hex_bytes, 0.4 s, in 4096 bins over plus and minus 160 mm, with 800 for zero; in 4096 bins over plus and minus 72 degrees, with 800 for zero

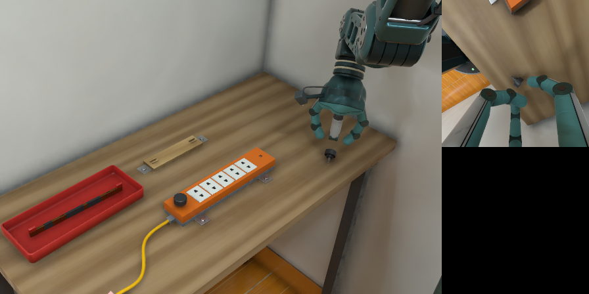R 276 675 919, 0 100 3, 29 -3 96, 35, tips 0 12 129, 28 16 152, -28 16 152. Base. Camera 733, 3 61 79, 100 -5 0

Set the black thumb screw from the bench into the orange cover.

7FE7EC98882B7FA846BB280084E7B3800800800800800800800800800
